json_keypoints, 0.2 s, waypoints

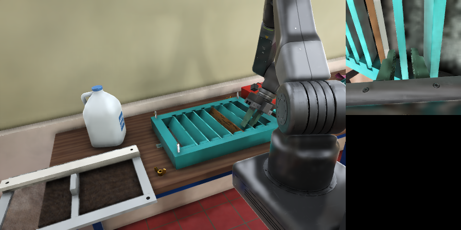R 401 -86 43, 0 58 -82, 0 -82 -58, 25. Base. Camera -301 420 533, 86 -25 -45, -33 -94 -9
{"arm": {"points": [401.2, -154.7, 141.4, 401.0, -67.4, 56.0, 401.0, -103.9, 30.4]}, "base": [0.0, 0.0, 0.000]}

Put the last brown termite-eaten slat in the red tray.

{"arm": {"points": [401.2, -154.5, 142.0, 400.9, -67.5, 56.3, 400.9, -104.1, 30.8]}, "base": [0.0, 0.1, 0.000]}
